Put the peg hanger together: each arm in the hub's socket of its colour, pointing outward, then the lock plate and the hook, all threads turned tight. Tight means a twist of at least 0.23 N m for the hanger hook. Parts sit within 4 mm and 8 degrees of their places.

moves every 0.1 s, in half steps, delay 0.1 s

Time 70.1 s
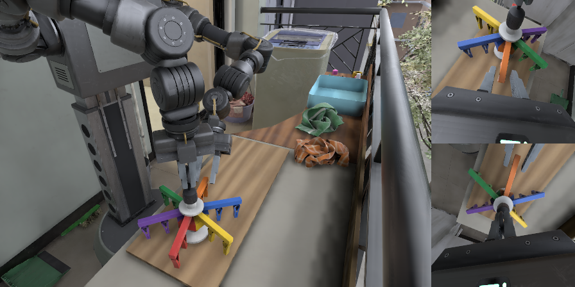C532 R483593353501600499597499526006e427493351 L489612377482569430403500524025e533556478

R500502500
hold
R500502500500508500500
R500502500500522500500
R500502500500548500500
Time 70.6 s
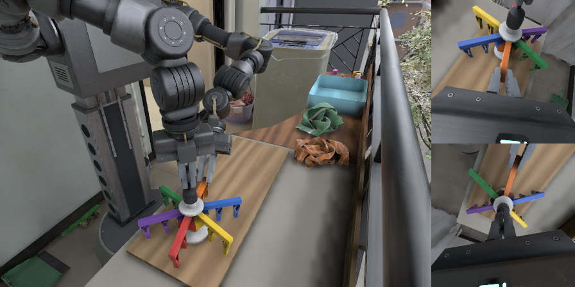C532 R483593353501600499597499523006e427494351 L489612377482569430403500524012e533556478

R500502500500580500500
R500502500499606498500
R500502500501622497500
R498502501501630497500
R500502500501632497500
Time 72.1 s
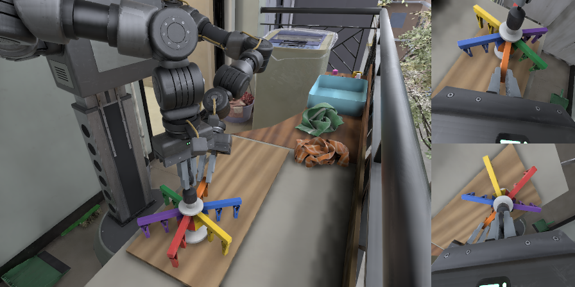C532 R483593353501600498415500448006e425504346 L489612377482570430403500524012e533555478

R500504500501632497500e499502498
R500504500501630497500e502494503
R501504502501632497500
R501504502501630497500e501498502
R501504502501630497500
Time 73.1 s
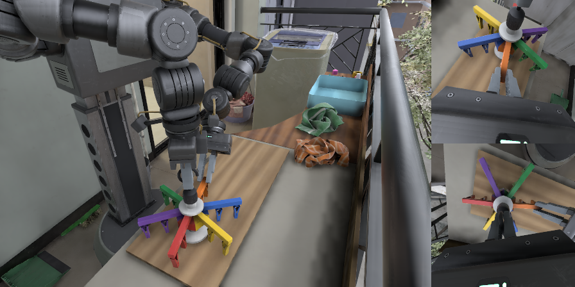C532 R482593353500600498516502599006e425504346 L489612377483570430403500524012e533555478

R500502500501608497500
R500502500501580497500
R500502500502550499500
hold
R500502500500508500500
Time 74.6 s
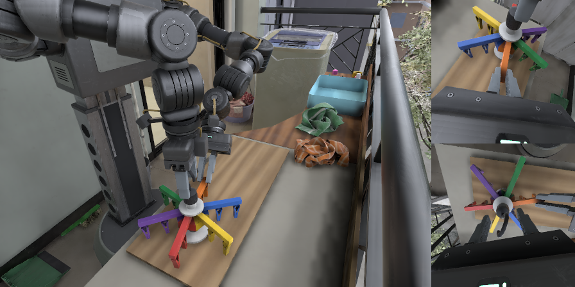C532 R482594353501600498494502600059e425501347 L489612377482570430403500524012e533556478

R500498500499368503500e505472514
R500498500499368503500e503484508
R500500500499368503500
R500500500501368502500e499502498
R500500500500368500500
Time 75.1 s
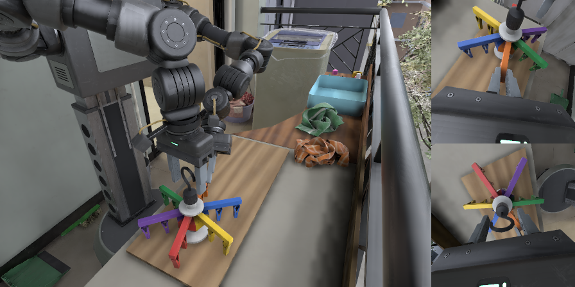C532 R482594353500600498409501540059e426497349 L489612377482570430403500524012e533555478

R500500500500368500500e498504497
R500500500498368501500e500502500
R500500500499368503500e502506499
R500500500499368503500
R500500500498368501500e501496502
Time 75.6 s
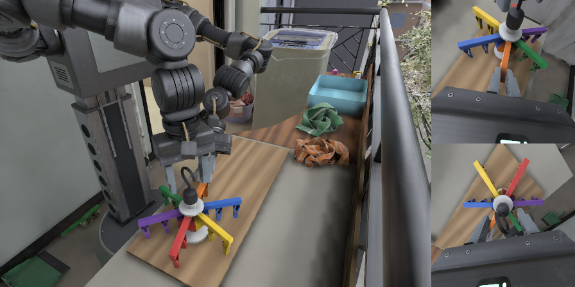C532 R483594353500600499422499437059e426497349 L489612377482570430403500524012e533555478

R498500501498368501500e499502498
R498500501499368503500
R500500500499368503500e499504498
R502498499501368502500
R500500500501370502500e498504497
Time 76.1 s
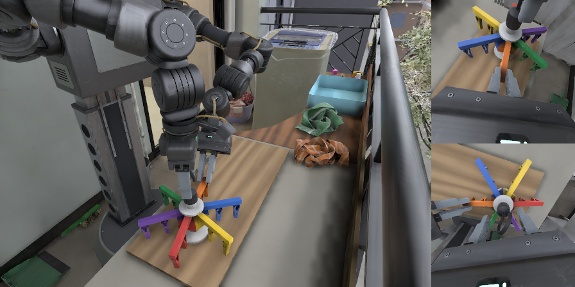C532 R483594353500600498520498402059e426497349 L489612377482570430403500524012e533556478

R500500500499368503500e500500500
R499500503498368501500e501506497
R500500500498368501500
R500500500499372503500
R500498500499380503500
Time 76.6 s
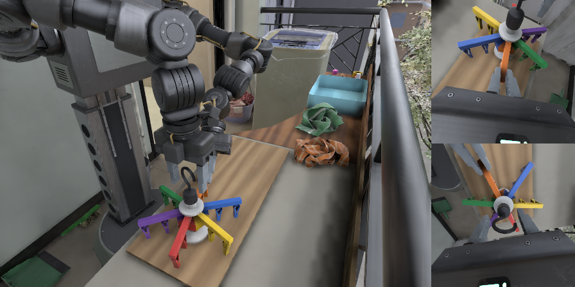C532 R483594353501600498596499473059e426496350 L489612377482570430403500524012e533556478

R500498500501408502500
R500498500500438500500
R500500500500468500500
R500500500
hold
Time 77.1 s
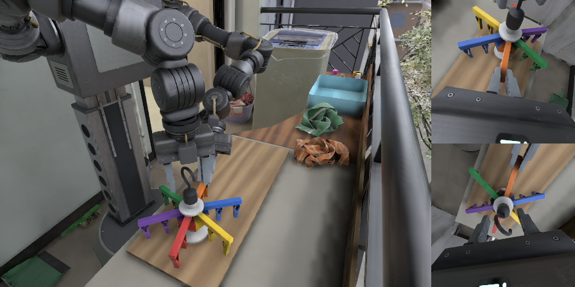C532 R483594353501600498595500531059e427494352 L489612377482570430403500524012e533556478

hold
R500500500500508500460
R500500500500516500460
R500500500500532500460
R500500500500548500460
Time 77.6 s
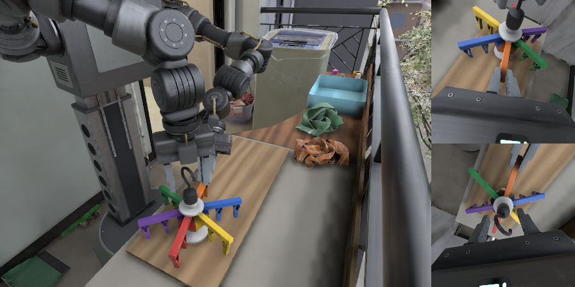C532 R483594353501600498597500525051e427494351 L489612377482570430403500524012e533556478

R500500500500568500460
R498500501501584497470
R498500501501604497500
R498500501501616497500
R500500500502626499500 L500500500
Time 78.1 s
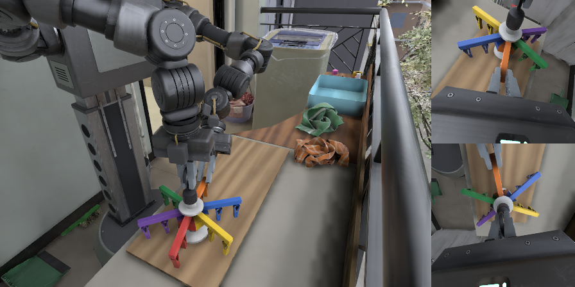C532 R482594353501600498591499459006e426499348 L489612377482570430403500525012e533556478

R500500500501630497500e498522490
R500500500501632497500
R500500500501632497500
R500502500501632497500e498516494
R500502500501630497500e498506497
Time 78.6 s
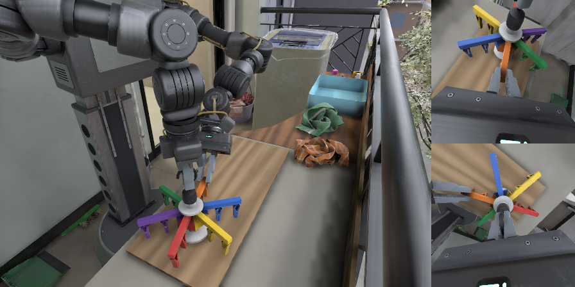C532 R483594353500600498518498402006e425503346 L489612377482570430403500525012e533555478

R500502500501632497500e500500500
R500502500501632497500e500500500
R500502500501632497500e500500500
R501502502501632497500e500500500
R501502502499632498500e500502500
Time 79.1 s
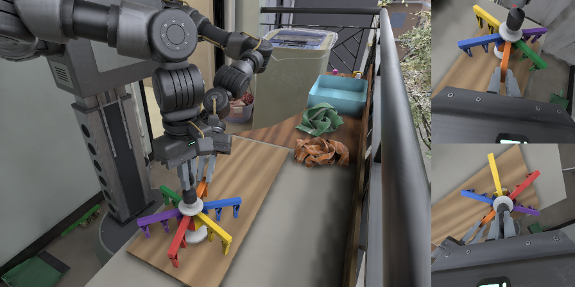C532 R482594353500600499415500447006e425504346 L489612377482569430403500524012e533556478

R501502502499632498500e500502500
R501502502501634497500e498506497
R500502500501632497500e499500498
R500502500501632497500e499502498
R500502500501632497500e500500500
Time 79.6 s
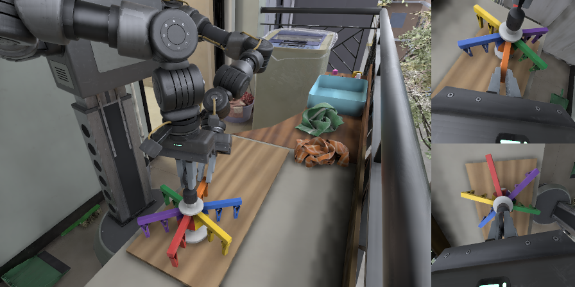C532 R482594353500600499414501552006e425504346 L489612377482570430403500524012e533555478

R501502502501632497500e499504498
R500502500501630497500e501498502
R500502500501632497500e500500500
R500502500501632497500e501498502
R500502500502628499500
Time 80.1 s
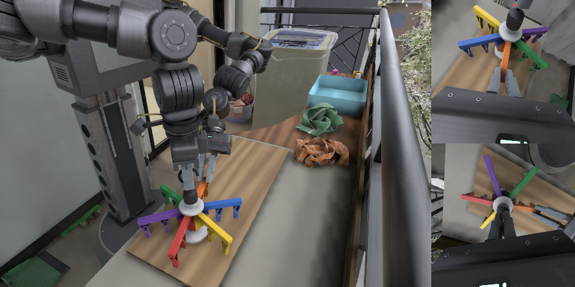C532 R482594353501600498506502600006e425504346 L489612377483570430403500524012e533555478

R500502500502620499500
R500502500502592499500e499514496
R500500500502564499500
R500500500500532500500
R501500502500514500500
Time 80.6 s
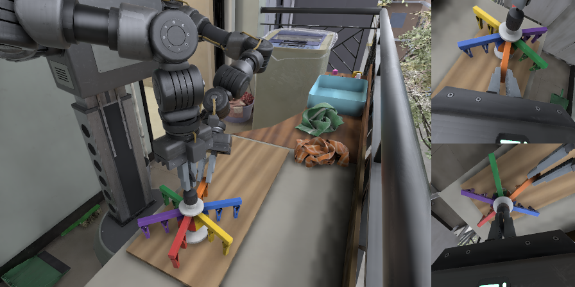C532 R483594353501600498573501569006e425506345 L489612376483570431403500524012e533555478

hold
R500500500500500500500
hold
hold
hold
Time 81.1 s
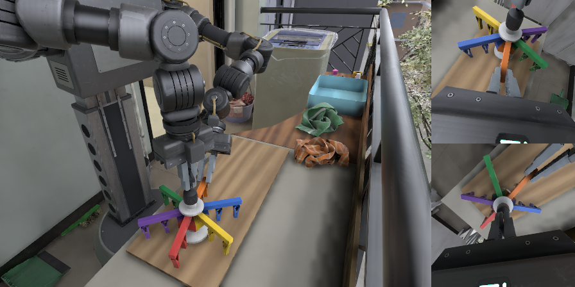C532 R483594353501600499577501564006e425507345 L489612377482570430403500524012e533556478

R498500501500484500540
R498500501500464500540
R498500501498428501540
R500500500499400503540
R500500500499380503534e505474511
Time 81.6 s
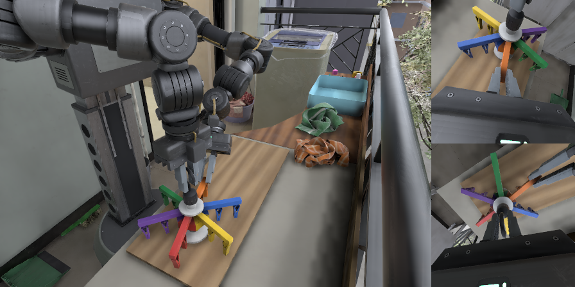C532 R482594353501600499560501580026e424506345 L489612377482570430403500524012e533556478

R503500501499374503500
R500500500498370501500
R501498502498368501500e504472512
R498498501499366503500
R500498500499368503500e504484509
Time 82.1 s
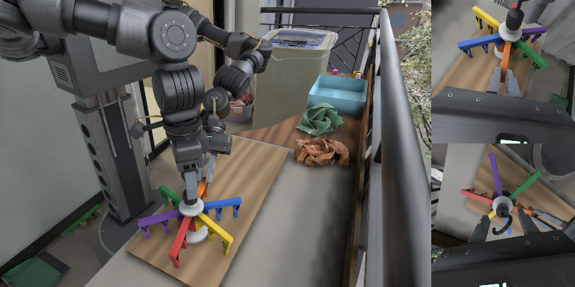C532 R483594353501600498451502587060e426499349 L489612377482570430403500524012e533555478

R500500500499368503500
R500500500499368503500e497498499
R500500500499368503500
R498500501501370502500e498504497
R500500500500368500500e498502497
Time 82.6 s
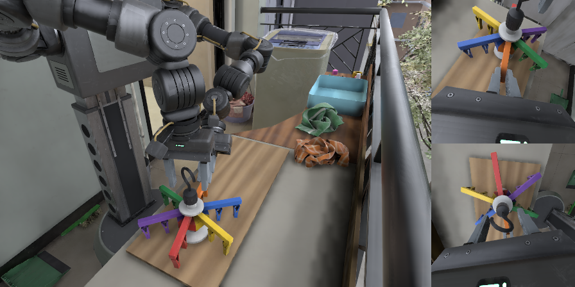C532 R482594353500600498400500497060e426497349 L489612377482570430403500524012e533556478

R500500500500368500500e498504497
R500500500498368501500e504500502
R500500500499368503500e501498502
R500498500499368503500e499502498
R500500500499368503500
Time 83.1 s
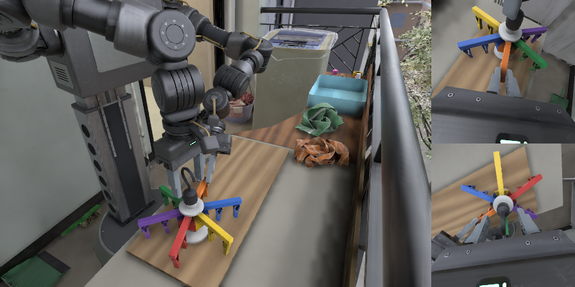C532 R483594353500600499457499410060e426498349 L489612377482570430403500524012e533555478

R500500500498368501500e499502498
R500500500498368501500
R498500501501368502500e498504497
R500500500499368503500e500500500
R500500500499368503500e499504498
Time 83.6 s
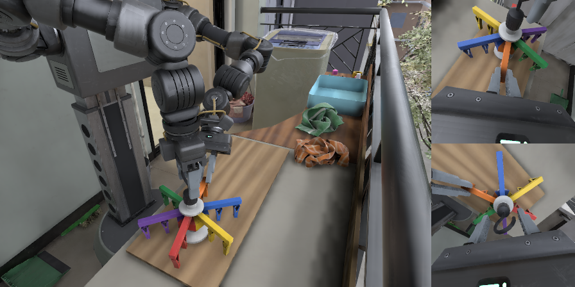C532 R482594353501600499560499420060e426498349 L489612377482570430403500524012e533556478

R500500500499368503500
R500498500499372503500
R501498502501380502500
R500498500500408500500
R500500500500436500500
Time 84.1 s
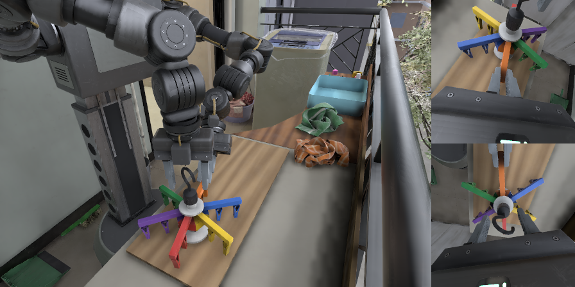C532 R483594353500600498600500503060e427495351 L489612377482570430403500524012e533556478

R500500500500468500500
hold
R500500500500498500500
hold
hold
R498500501500508500460
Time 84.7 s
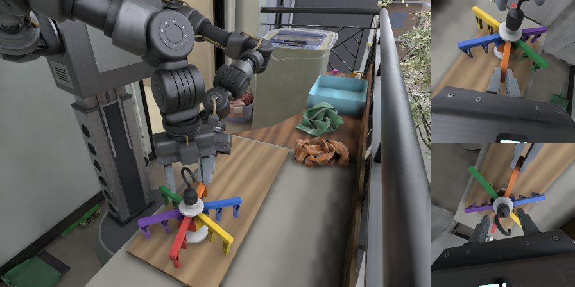C532 R483594353501600499595500532060e427494352 L489612377482570430403500524012e533556478

R500500500500516500460
R500498500500530500460
R500498500500544500460
R500500500500564500463
R500502500499580498500
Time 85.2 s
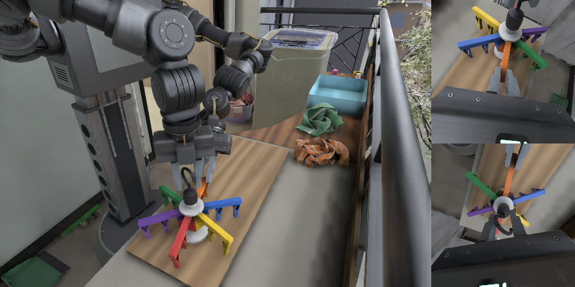C532 R483594353500600499600500510016e427495351 L489612377482570430403500524012e533556478

R500502500501600497500
R500502500501612497500
R500502500501622497500
R500502500501626497500
R500502500501628497500
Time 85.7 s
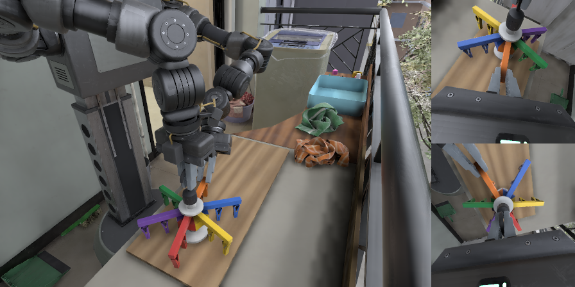C532 R483594353500600498578499438006e426500348 L489612377482570430403500525012e533556478

R500502500501630497500e495522489
R500502500501628497500
R500502500501628497500e498506497
R500502500501626497500
R500502500501618497500e500498500
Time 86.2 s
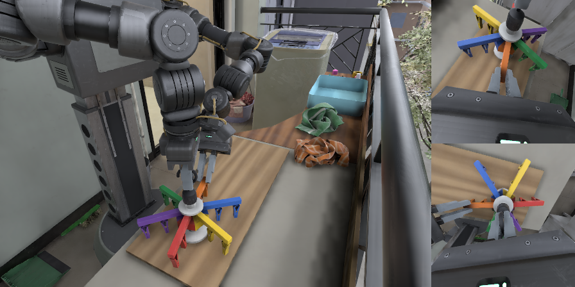C532 R483594353500600499483499401006e425504346 L489612377482570430403500525012e533556478

R500502500499590498500
R500502500499558498500e501496502
R501502502499538498500
R500502500499532498500
R500502500499532498500
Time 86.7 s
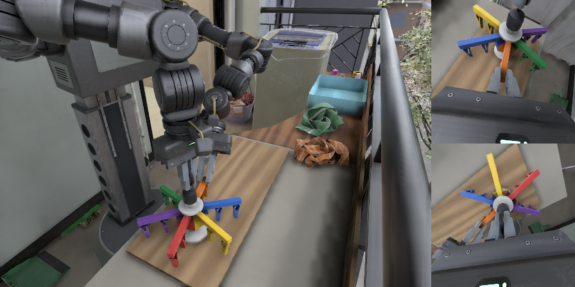C532 R482594353500600498425499434006e425504346 L489612377482570430403500525012e533556478

R500502500502532499500
R500502500500530500500e500500500
R500502500500528500500e501488504
R501502502499528498500
R501502502499530498500
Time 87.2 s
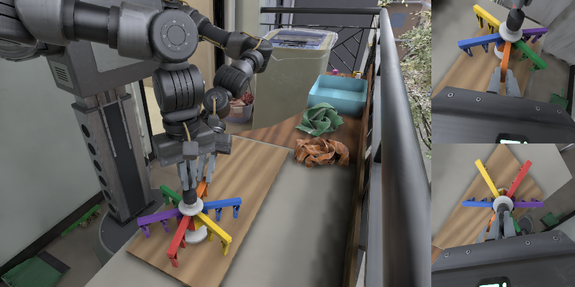C532 R482594353500600499410500457006e425504346 L489612377482570430403500525012e533556478

R500502500500530500500
R500502500502532499500
R500502500501550497500e498506497
R500502500499566498500e501496502
R501502502499562498500
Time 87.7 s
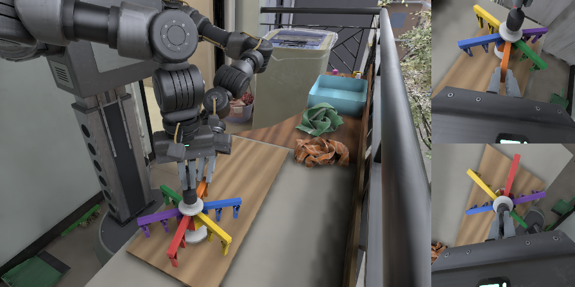C532 R482594353500600499401500489006e425505346 L489612377482570430403500524012e533556478

R501502502500544500500e501496502
R500502500500532500500
R500502500500528500500
R500502500499530498500
R500502500499532498500
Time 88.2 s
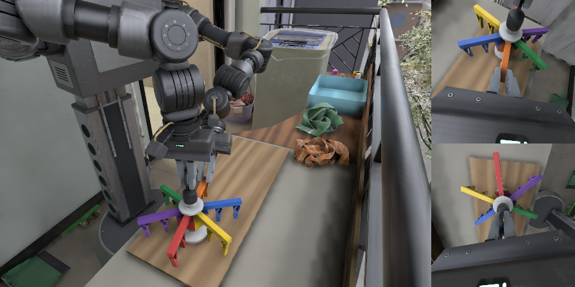C532 R482594353500600498403501524006e425505346 L489612377482570430403500524012e533555478

R500504500501550497500e501496502
R500504500502570499500
R501504502502582499500e500502500
R501502502500586500500e501498502
R501504502499588498500
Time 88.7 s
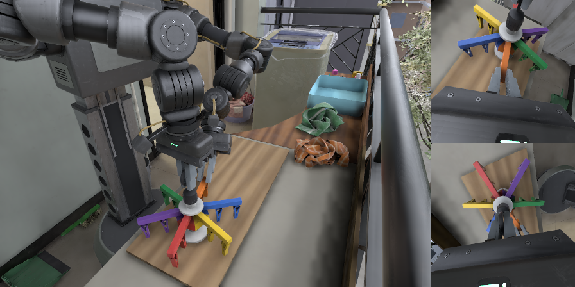C532 R482594353501600499427501568006e425504346 L489612377483570430403500524012e533556478

R500504500499584498500e498506497
R500504500501566497500
R500504500502546499500e500500500
R502500499500480500500e501498502 L500500500
hold
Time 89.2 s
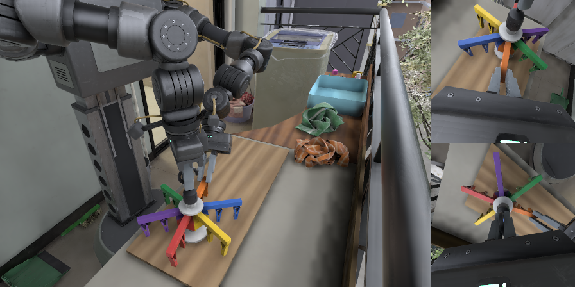C532 R482594353501600498470502595006e425505346 L489612377482570431403500525012e533555478

R500500500
hold
hold
R497500499501502502500
R500500500501508502500
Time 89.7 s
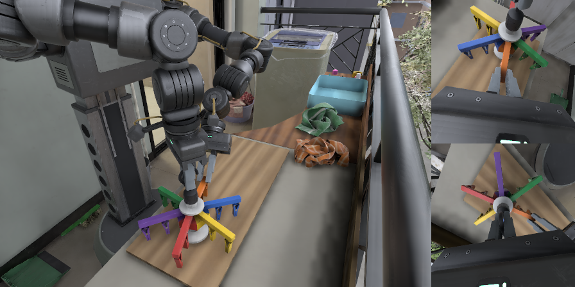C532 R483594353501600498458502590006e425505346 L489612377483570431403500524012e533555478

R500500500501518502500e502494503
R500500500500524500500e505488507
R500500500497522499500 L500500500
R500500500499518498500
R502500499500512500500
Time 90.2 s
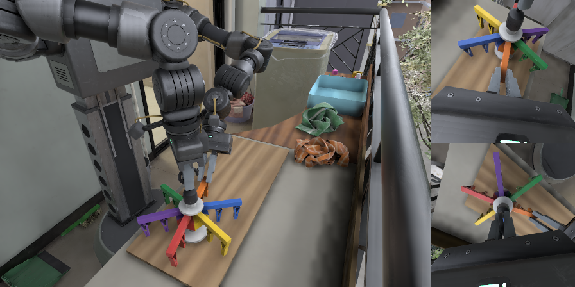C532 R482594353500600498469502595006e425503346 L489612377482570431403500525012e533555478

L499502498500498500500
hold
hold
R501500497501504497539 L500502500498498501533
hold
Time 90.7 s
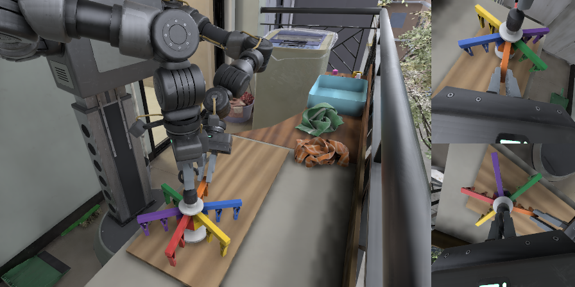C532 R482594353500600498473502596006e426504347 L489612377482570431403500525012e533555478

hold
R501500502
R499500503
hold
hold
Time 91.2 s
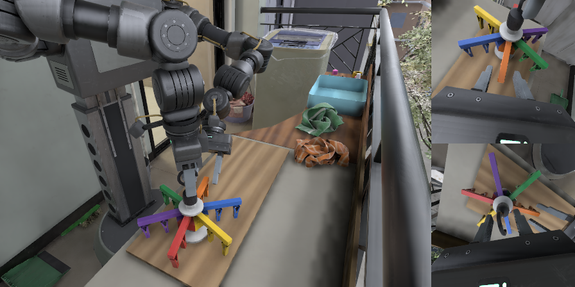C532 R482594353501600498474502597045e425504346 L489612377483570431403500524045e533556478

L500498500
R500496500 L499496503
R500488500 L502486513
R501474502 L505476525
R499456503 L512458542
R499438503e496448515 L517446556
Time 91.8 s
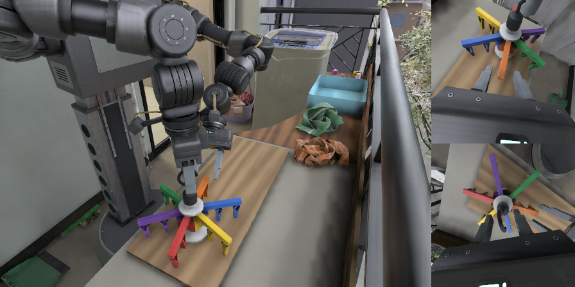C532 R483590353501600498474502597045e424501346 L490608381483570430403500524045e536553482

R496430501e491434518 L523436569
R491428497e484438516 L526436572
R472442488 L525448561
R452456477 L517466542
R433470466 L508484519
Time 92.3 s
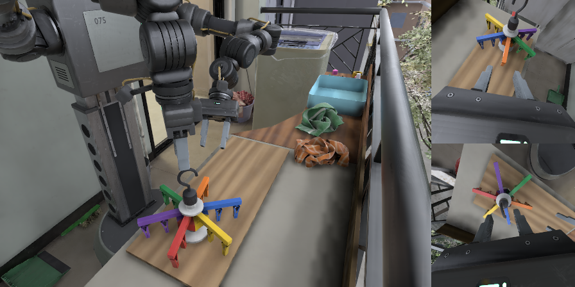C532 R478575351501600498474502597045e418489347 L496595396483569430403500524045e543544495

R427480461
R438488467
R459492480
R481496494 L501500502
R494498499
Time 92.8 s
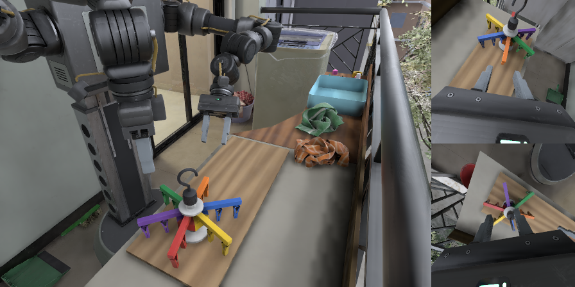C532 R465572345501600498474502597045e405487342 L496594396483570430403500524045e544543495

hold
hold
hold
hold
hold
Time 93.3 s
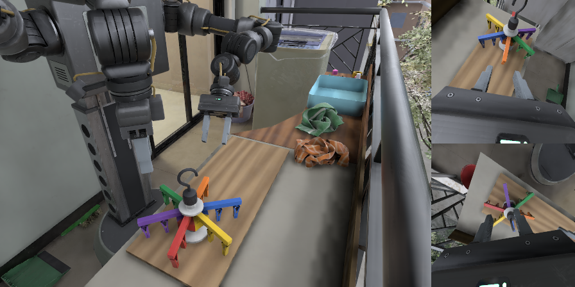C532 R465572345501600498474502597045e405487342 L496594396483570430403500524045e544543496

hold
hold
hold
hold
hold
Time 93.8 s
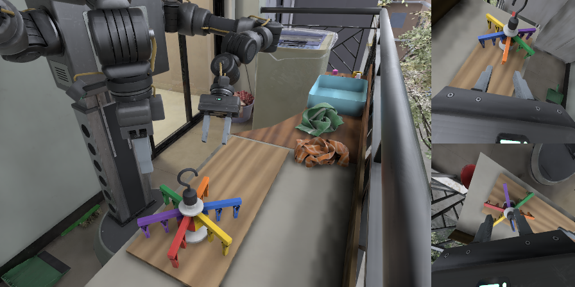C532 R465572345501600498474502597045e405487342 L496594396483570430403499524045e544543496

done
